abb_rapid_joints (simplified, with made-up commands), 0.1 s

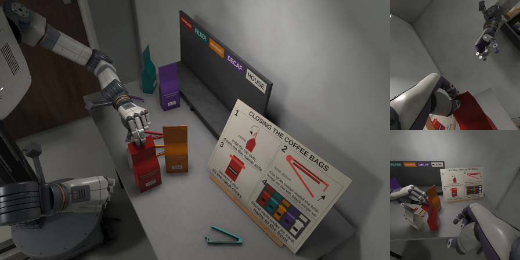R joints 94 87 -98 107 121 -45 6, 488 -331 261, -12 56 -82, 98 21 0, 22, tips 15 21 125, 15 72 125, 6 43 74, -10 40 66, -22 39 59. L joints 41 21 -61 104 16 -21 34, 552 -126 211, 42 -62 -66, -43 50 -75, 0, tips 15 -41 124, 23 -51 126, 7 -53 125, -10 -43 56, -22 -41 51. Torso joints 716. Base. Camera 745 -743 891, -2 71 -71, 100 4 1
T_ROB_R: MoveAbsJ [93.8,87.4,-98.1,107.3,120.5,-45.3,5.8], v10, fine, tool0;
T_ROB_R: g_MoveTo 21.8;
T_ROB_R: Set_thumb [14.7,21.1,124.5];
T_ROB_R: Set_index [15.0,72.5,125.5];
T_ROB_R: Set_middle [6.4,43.2,74.0];
T_ROB_R: Set_ring [-9.7,40.5,65.9];
T_ROB_R: Set_little [-21.7,39.5,59.4];
T_ROB_L: MoveAbsJ [40.7,21.5,-60.7,103.5,15.5,-21.3,33.6], v10, fine, tool0;
T_ROB_L: g_MoveTo 0.0;
T_ROB_L: Set_thumb [15.1,-40.7,123.7];
T_ROB_L: Set_index [23.3,-51.1,125.5];
T_ROB_L: Set_middle [7.5,-53.1,124.8];
T_ROB_L: Set_ring [-10.0,-42.8,55.7];
T_ROB_L: Set_little [-21.8,-41.5,50.8];
Set_torso [715.9];
Set_base [0.0,0.0,0.0];

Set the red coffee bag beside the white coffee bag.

T_ROB_R: MoveAbsJ [91.6,89.3,-99.3,110.9,121.3,-35.2,8.6], v150, fine, tool0;
T_ROB_R: g_MoveTo 22.0;
T_ROB_R: Set_thumb [14.8,20.9,124.5];
T_ROB_R: Set_index [14.8,72.9,125.1];
T_ROB_R: Set_middle [6.4,43.2,74.1];
T_ROB_R: Set_ring [-9.7,40.5,66.0];
T_ROB_R: Set_little [-21.5,39.5,59.4];
T_ROB_L: MoveAbsJ [40.7,21.4,-60.7,103.5,15.5,-21.3,33.6], v10, fine, tool0;
T_ROB_L: Set_thumb [16.1,-45.7,122.7];
T_ROB_L: Set_index [22.3,-48.1,124.5];
T_ROB_L: Set_middle [6.5,-51.1,123.8];
T_ROB_L: Set_ring [-10.1,-43.1,55.6];
T_ROB_L: Set_little [-21.4,-41.5,50.8];
Set_base [-0.1,-0.2,0.0];
